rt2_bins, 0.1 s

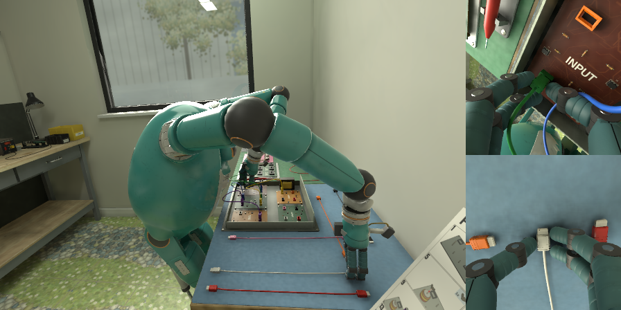R 507 -378 17, 0 1 -100, -7 -100 -1, 14, tips 0 -16 146, 12 15 147, -12 15 147. L 202 140 36, -32 33 -89, 40 -81 -44, 7, tips 0 11 144, 12 -18 148, -12 -8 145. Base. Camera 305 -937 501, -13 95 -28, 99 11 -8

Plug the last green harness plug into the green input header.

0 128 128 128 128 128 128 255 128 128 128 128 127 128 128 127 128 129 128 133 128 128 128 208 128 128 128 128 128 128 128 128 128 128 128 128
